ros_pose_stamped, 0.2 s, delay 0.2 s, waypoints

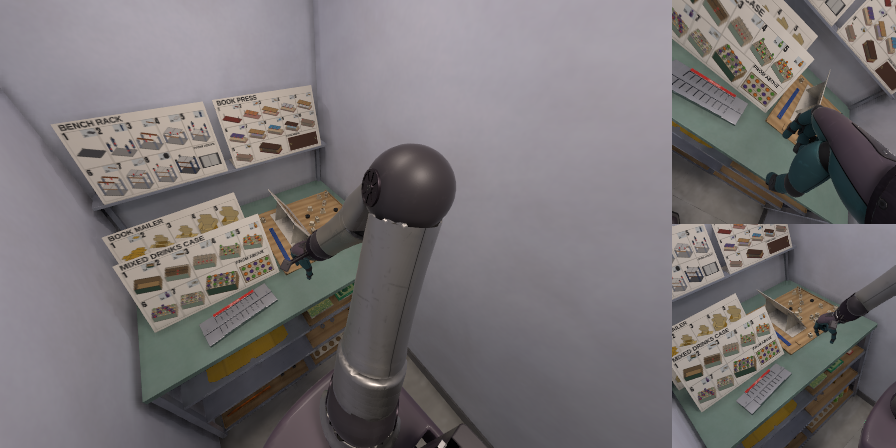R 459 -130 306, 0 0 -100, 100 -2 0, 36, tips 15 12 124, 15 82 125, 6 44 74, -10 40 66, -21 39 60. Base. Head -39 42. Camera 7 100 945, 58 -47 -67, -63 -77 0
pose: {position: {x: 0.4585, y: -0.1296, z: 0.3059}, orientation: {x: -0.713, y: -0.701, z: 0.000, w: 0.001}}
gripper: {position: 0.0359}
thumb: {thumb_x: 0.0147, thumb_y: 0.0117, thumb_z: 0.1242}
index: {index_x: 0.0151, index_y: 0.0818, index_z: 0.1250}
middle: {middle_x: 0.0060, middle_y: 0.0436, middle_z: 0.0740}
ring: {ring_x: -0.0097, ring_y: 0.0405, ring_z: 0.0664}
little: {little_x: -0.0212, little_y: 0.0393, little_z: 0.0596}
base: {forward: 0.0000, left: 0.0000, turn_left: 0.000}
head: {pan: -0.685, tilt: 0.727}

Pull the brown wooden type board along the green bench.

pose: {position: {x: 0.4570, y: -0.1284, z: 0.3059}, orientation: {x: -0.707, y: -0.707, z: 0.000, w: 0.001}}
gripper: {position: 0.0358}
thumb: {thumb_x: 0.0147, thumb_y: 0.0114, thumb_z: 0.1242}
index: {index_x: 0.0150, index_y: 0.0819, index_z: 0.1250}
middle: {middle_x: 0.0060, middle_y: 0.0436, middle_z: 0.0741}
ring: {ring_x: -0.0097, ring_y: 0.0405, ring_z: 0.0666}
little: {little_x: -0.0210, little_y: 0.0393, little_z: 0.0596}
base: {forward: 0.0230, left: -0.0258, turn_left: -0.011}
